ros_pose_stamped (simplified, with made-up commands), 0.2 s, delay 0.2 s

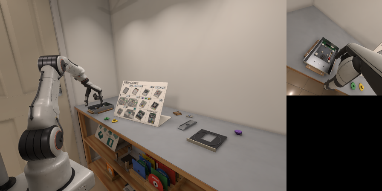R 623 410 93, -14 3 -99, 94 -31 -14, 74, tips 21 1 178, 21 132 178, 9 62 106, -14 57 94, -30 56 85. Base. Camera -138 -609 419, 81 54 -23, 54 -84 -7
pose: {position: {x: 0.6234, y: 0.4099, z: 0.0930}, orientation: {x: -0.807, y: -0.587, z: 0.046, w: 0.053}}
gripper: {position: 0.0743}
thumb: {thumb_x: 0.0213, thumb_y: 0.0015, thumb_z: 0.1784}
index: {index_x: 0.0212, index_y: 0.1322, index_z: 0.1784}
middle: {middle_x: 0.0086, middle_y: 0.0620, middle_z: 0.1056}
ring: {ring_x: -0.0137, ring_y: 0.0569, ring_z: 0.0942}
little: {little_x: -0.0304, little_y: 0.0557, little_z: 0.0850}
base: {forward: 0.0000, left: 0.0000, turn_left: 0.000}

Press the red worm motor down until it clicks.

pose: {position: {x: 0.6234, y: 0.4099, z: 0.0929}, orientation: {x: -0.807, y: -0.587, z: 0.046, w: 0.053}}
gripper: {position: 0.0557}
thumb: {thumb_x: 0.0213, thumb_y: 0.0121, thumb_z: 0.1768}
index: {index_x: 0.0213, index_y: 0.1126, index_z: 0.1779}
middle: {middle_x: 0.0084, middle_y: 0.0620, middle_z: 0.1051}
little: {little_x: -0.0302, little_y: 0.0558, little_z: 0.0851}
base: {forward: 0.0001, left: 0.0001, turn_left: 0.000}
